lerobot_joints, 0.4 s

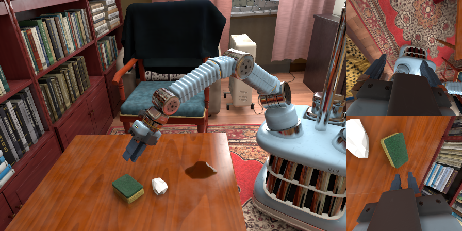R joints -1 43 -31 60 -7 33 -87, 738 -483 97, 57 -33 -75, 74 -20 65, 22. L joints -24 11 1 63 -20 113 18, 425 203 363, 0 0 -100, 0 -100 0, 94. Torso joints 144. Camera 1191 61 613, -70 -54 -47, -58 81 -7
{"right_j1.pos": -1.2, "right_j2.pos": 42.8, "right_j3.pos": -31.1, "right_j4.pos": 60.2, "right_j5.pos": -7.5, "right_j6.pos": 33.1, "right_j7.pos": -87.0, "right_grip.pos": 23, "left_j1.pos": -23.9, "left_j2.pos": 11.2, "left_j3.pos": 0.6, "left_j4.pos": 63.3, "left_j5.pos": -19.9, "left_j6.pos": 112.8, "left_j7.pos": 17.8, "left_grip.pos": 100, "t1.pos": 144.3}

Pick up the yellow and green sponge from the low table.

{"right_j1.pos": 5.4, "right_j2.pos": 50.2, "right_j3.pos": -21.3, "right_j4.pos": 49.3, "right_j5.pos": -5.2, "right_j6.pos": 28.1, "right_j7.pos": -96.2, "right_grip.pos": 20, "left_j1.pos": -23.9, "left_j2.pos": 11.2, "left_j3.pos": 0.6, "left_j4.pos": 63.3, "left_j5.pos": -19.9, "left_j6.pos": 112.8, "left_j7.pos": 17.9, "left_grip.pos": 100, "t1.pos": 144.4}
